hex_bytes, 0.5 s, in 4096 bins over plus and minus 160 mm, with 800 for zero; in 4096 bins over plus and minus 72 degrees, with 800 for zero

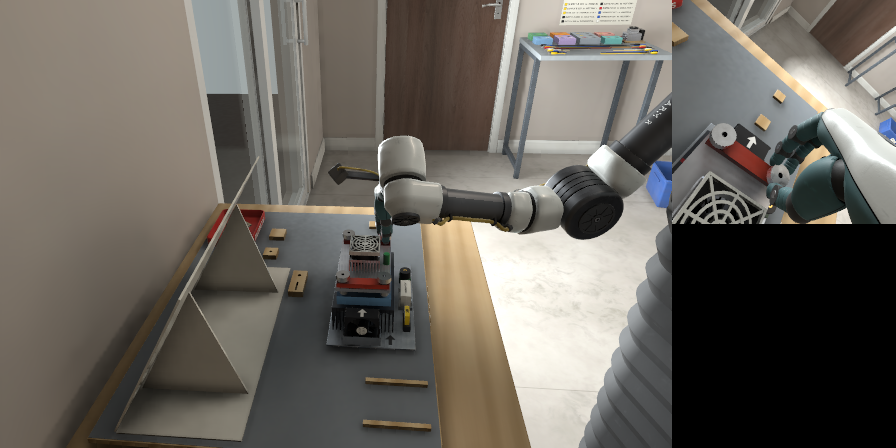R 84 514 809, 0 100 0, 3 0 100, 14, tips 14 31 124, 24 60 125, 5 61 125, -11 43 55, -22 42 51. Base. Camera 1466, -1 52 85, 100 2 0

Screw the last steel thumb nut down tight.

8007F67FE8007FC7C0C627DD6C886780D8948277FA8C4842800800800800800800800800800
